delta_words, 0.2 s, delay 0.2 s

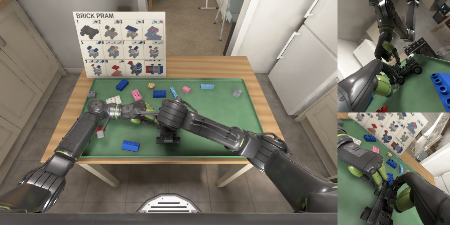R -5 526 330, 0 100 0, 1 0 100, 25, tips 15 26 124, 25 67 125, 6 67 125, -10 43 56, -22 42 50. L -60 561 343, 70 71 1, -71 70 0, 11, tips 15 -34 124, 24 -60 126, 6 -60 125, -10 -40 66, -21 -39 59. Base. Head 0 55. Camera 595, 0 82 57, 100 0 0

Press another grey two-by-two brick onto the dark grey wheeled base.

R right 1 away 1 close 15t504533487i497482494m499484493r500500500l500500500 L down 3 near 1 tipaway 0 close 3t500500500i498505497m500500500r500500500l501500500 B500500500 E501500
